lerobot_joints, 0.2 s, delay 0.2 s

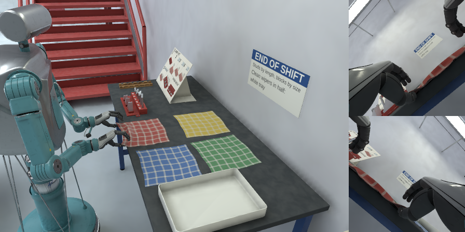R joints 11 26 -68 98 -86 -68 107, 430 -98 24, 85 0 -53, 53 0 85, 25, tips 15 28 124, 21 67 125, 4 69 125. L joints 12 27 -68 98 -86 -68 108, 431 105 24, 85 0 -53, -53 0 -85, 29, tips 15 -25 124, 21 -68 125, 4 -70 125. Torso joints 336. Base. Camera 274 -1277 834, 29 82 -49, 95 -32 2
{"right_j1.pos": 11.1, "right_j2.pos": 26.1, "right_j3.pos": -67.5, "right_j4.pos": 97.8, "right_j5.pos": -86.3, "right_j6.pos": -67.6, "right_j7.pos": 107.2, "right_grip.pos": 26, "right_thumb_x.pos": 15.5, "right_thumb_y.pos": 27.8, "right_thumb_z.pos": 123.8, "right_index_x.pos": 20.6, "right_index_y.pos": 67.0, "right_index_z.pos": 125.1, "right_middle_x.pos": 4.3, "right_middle_y.pos": 69.0, "right_middle_z.pos": 124.8, "left_j1.pos": 11.6, "left_j2.pos": 27.2, "left_j3.pos": -68.0, "left_j4.pos": 97.8, "left_j5.pos": -86.2, "left_j6.pos": -68.2, "left_j7.pos": 108.5, "left_grip.pos": 30, "left_thumb_x.pos": 15.1, "left_thumb_y.pos": -25.4, "left_thumb_z.pos": 123.9, "left_index_x.pos": 21.0, "left_index_y.pos": -68.5, "left_index_z.pos": 125.1, "left_middle_x.pos": 4.2, "left_middle_y.pos": -69.8, "left_middle_z.pos": 124.9, "t1.pos": 336.5, "forward.pos": 0.0, "left.pos": 0.0, "turn_left.pos": 0.0}

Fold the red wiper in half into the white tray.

{"right_j1.pos": 11.1, "right_j2.pos": 26.1, "right_j3.pos": -67.6, "right_j4.pos": 97.7, "right_j5.pos": -86.4, "right_j6.pos": -67.6, "right_j7.pos": 107.3, "right_grip.pos": 24, "right_thumb_x.pos": 16.0, "right_thumb_y.pos": 30.8, "right_thumb_z.pos": 123.4, "right_index_x.pos": 20.6, "right_index_y.pos": 63.6, "right_index_z.pos": 124.7, "right_middle_x.pos": 4.3, "right_middle_y.pos": 68.3, "right_middle_z.pos": 124.7, "left_j1.pos": 11.6, "left_j2.pos": 27.2, "left_j3.pos": -68.0, "left_j4.pos": 97.5, "left_j5.pos": -86.4, "left_j6.pos": -68.2, "left_j7.pos": 108.7, "left_grip.pos": 28, "left_thumb_x.pos": 15.3, "left_thumb_y.pos": -28.3, "left_thumb_z.pos": 123.9, "left_index_x.pos": 21.1, "left_index_y.pos": -67.6, "left_index_z.pos": 125.1, "left_middle_x.pos": 4.5, "left_middle_y.pos": -68.0, "left_middle_z.pos": 124.9, "t1.pos": 336.5, "forward.pos": 0.1, "left.pos": 0.0, "turn_left.pos": 0.0}
